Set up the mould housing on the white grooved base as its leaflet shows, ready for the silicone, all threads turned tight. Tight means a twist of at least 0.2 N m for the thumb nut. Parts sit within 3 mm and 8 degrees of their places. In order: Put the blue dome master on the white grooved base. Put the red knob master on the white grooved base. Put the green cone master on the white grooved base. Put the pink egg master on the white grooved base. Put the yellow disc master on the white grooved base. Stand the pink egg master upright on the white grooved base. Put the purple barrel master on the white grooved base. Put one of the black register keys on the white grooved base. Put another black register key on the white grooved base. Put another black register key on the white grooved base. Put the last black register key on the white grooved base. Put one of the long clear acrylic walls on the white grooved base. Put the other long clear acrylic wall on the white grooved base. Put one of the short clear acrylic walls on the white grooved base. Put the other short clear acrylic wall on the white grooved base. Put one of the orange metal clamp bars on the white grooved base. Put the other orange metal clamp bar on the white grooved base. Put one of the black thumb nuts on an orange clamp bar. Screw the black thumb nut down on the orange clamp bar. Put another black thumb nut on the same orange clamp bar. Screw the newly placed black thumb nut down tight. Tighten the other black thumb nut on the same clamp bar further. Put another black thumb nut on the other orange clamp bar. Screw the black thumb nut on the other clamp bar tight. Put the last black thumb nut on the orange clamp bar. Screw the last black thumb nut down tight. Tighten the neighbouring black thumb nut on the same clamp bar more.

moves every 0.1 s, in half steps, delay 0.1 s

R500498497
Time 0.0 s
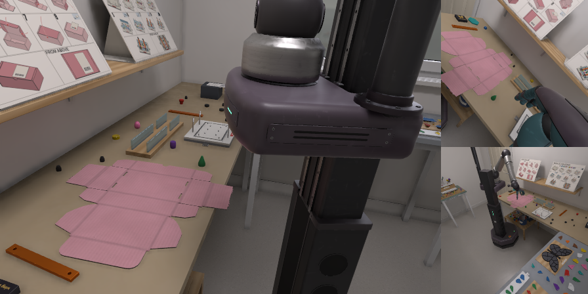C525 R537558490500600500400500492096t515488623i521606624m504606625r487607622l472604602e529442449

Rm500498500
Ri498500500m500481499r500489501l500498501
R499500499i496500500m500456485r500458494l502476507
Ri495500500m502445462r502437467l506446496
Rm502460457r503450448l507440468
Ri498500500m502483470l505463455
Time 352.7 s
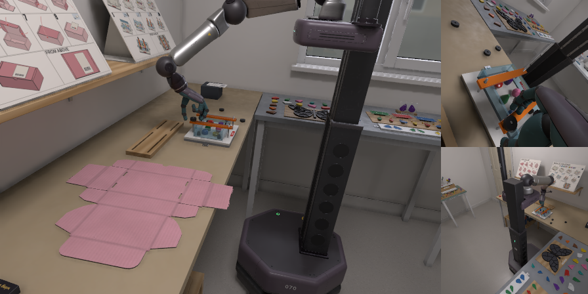C525 R477608546500600500596500529048t515516625i524578625m506578625r490541564l479538558e511505572

R504492502500498500500
R504478502500496500500r500499501l500501501
R505462503500488500500r500499501
R510456510500478500500
R520460518500468500500
R530470529500458500500e507464538
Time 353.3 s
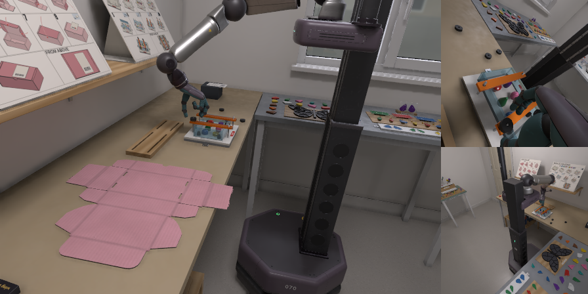C525 R477603547500600500594500534048t515516625i524578625m506578625r490540566l479539559e511501575

R538482534500454500500e509468539
R541490538500450500500
R543498539500450500500
R542502540500450500500
R544504541500450500500
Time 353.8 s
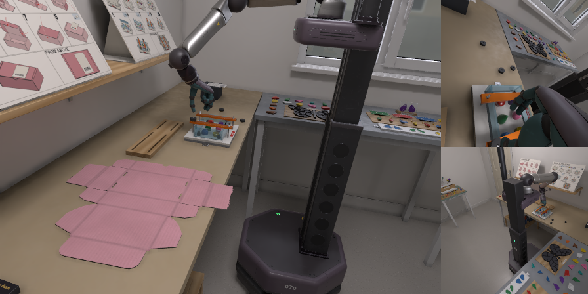C525 R485600554500600500576500566048t515516625i524578625m506578625r490540566l479539559e513492584

R542504540500450500500
R545506540501450498500
R543506539501450498500
R543508539501450498500
R542506540500450500500
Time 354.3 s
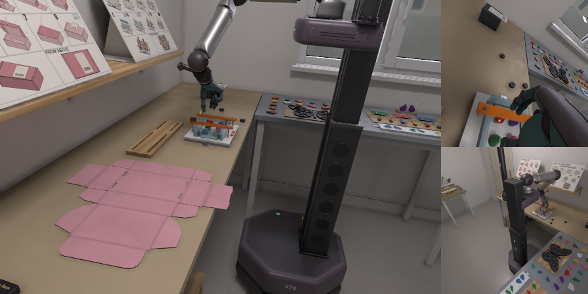C525 R493601562500600500547500588048t515516625i524578625m506578625r490540566l479539559e514486589

R543508539500450500500
R543506539500450500500
R543508539500450500500
R543506539500450500500e510480519
R542506540500450500500e512482524
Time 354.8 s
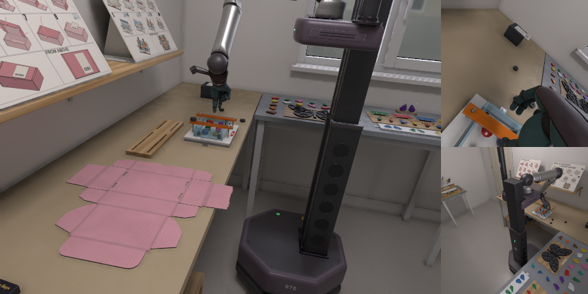C525 R502603570500600500512500599048t515516625i524578625m506578625r490540566l479539559e516481593

R543506539500450500500
R543508539500448500500
R543508539500450500500
R543508539500450500500
R543506539500450500500
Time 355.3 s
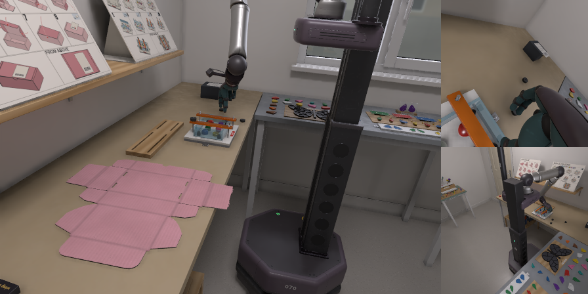C525 R510605578500600500476500597048t515516625i524578625m506578625r490540566l479539559e518477597

R543506539500450500500
R543506539500450500500
R543508539500450500500
R542508540500450500500e523500533
R542508540499450502500
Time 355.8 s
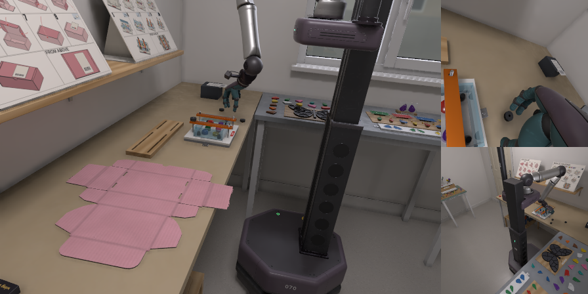C525 R518606586500600500446500584048t515516625i524578625m506578625r490540566l479539559e520476600

R543508539499450502500
R544508537499448502500
R542512536500448500500
R540514535500450500500
R538518534500452500500
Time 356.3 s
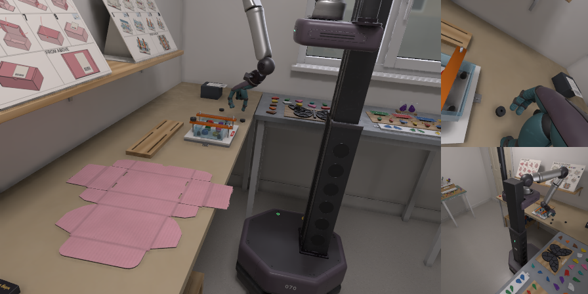C525 R526608594500600500419500559048t515516625i524578625m506578625r490540566l479539559e526477607

R535522532500454500500
R530524525500458500500
R522526518500466500500
R515524510500474500500
R509520505500482500500
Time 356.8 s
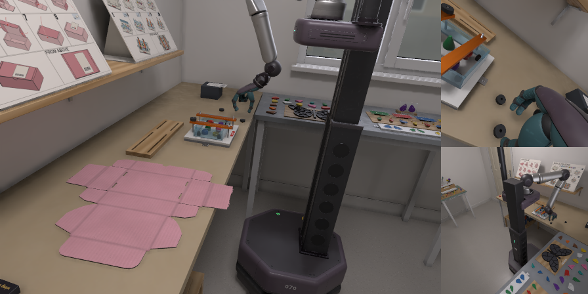C525 R533613600500600500405500530048t515516625i524578625m506578625r490540566l479539559e530481611

R504514502
R502506501
hold
hold
hold
hold
